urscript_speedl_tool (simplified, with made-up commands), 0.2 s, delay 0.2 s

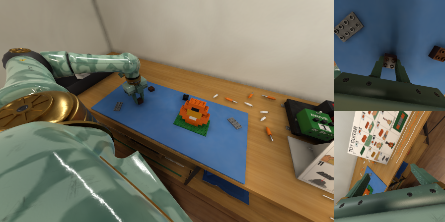R 457 166 -171, 34 74 57, 27 51 -82, 110. L -155 431 457, 1 100 0, 74 -1 68, 31. Base. Head 47 49. Camera 464, 0 76 66, 100 0 0

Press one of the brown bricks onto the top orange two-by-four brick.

right: speedl(in_tool([0.000, 0.000, 0.000, 0.00, 0.00, 0.00]), a=5)
right: rq_move(0)
left: speedl(in_tool([-0.237, 0.086, -0.144, -0.02, 0.01, -0.29]), a=5)
left: rq_move(207)
set_base([0.000, 0.000, 0.00])
set_head([0.00, 0.00])
